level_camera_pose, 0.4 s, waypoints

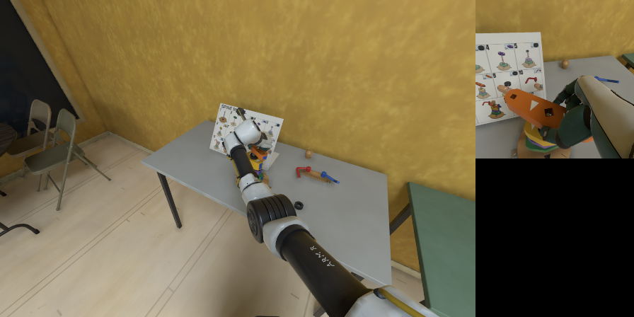R 85 484 695, -21 87 45, 90 -1 43, 25, tips 17 19 124, 14 73 125, 6 45 62, -10 43 56, -22 42 51. Base. Camera 721, 0 63 78, 100 0 0
R521621424479587545590499543025t500500500i500500500m500500500r500500500l500500500 B500500500

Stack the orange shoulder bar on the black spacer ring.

R521622424479587545590499543010t500516497i502484497
